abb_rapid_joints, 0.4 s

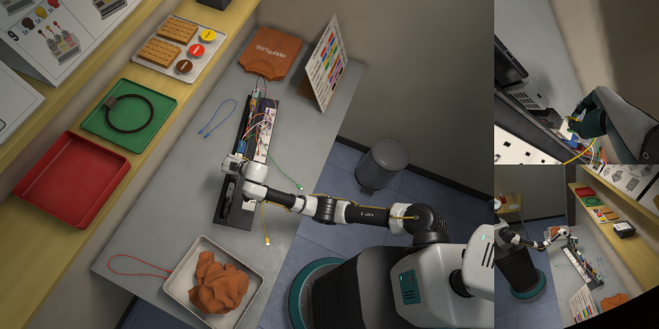R joints 44 17 71 -12 -77 -8, 611 -474 166, -9 -47 -88, 98 -18 0, 0, tips 17 37 124, 16 55 125, 7 44 66, -10 42 59, -21 41 53. Torso joints 366. Base. Camera 560 107 1352, 0 -45 -89, -100 -3 2
MoveAbsJ [44.1,17.4,71.0,-12.2,-76.5,-8.2], vmax, fine, tool0;
g_MoveTo 0.0;
Set_thumb [16.7,37.0,124.3];
Set_index [16.1,55.5,125.4];
Set_middle [6.5,44.5,66.3];
Set_ring [-10.0,41.8,58.7];
Set_little [-21.3,40.8,53.0];
Set_torso [365.6];
Set_base [0.0,0.0,0.0];

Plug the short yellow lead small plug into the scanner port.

MoveAbsJ [42.8,16.8,70.8,-14.1,-74.6,-9.0], vmax, fine, tool0;
Set_thumb [16.6,41.0,123.0];
Set_index [16.7,51.0,124.1];
Set_middle [6.5,44.1,65.7];
Set_ring [-10.0,41.7,58.8];
Set_little [-20.9,40.8,53.1];
Set_base [0.0,0.1,0.0];
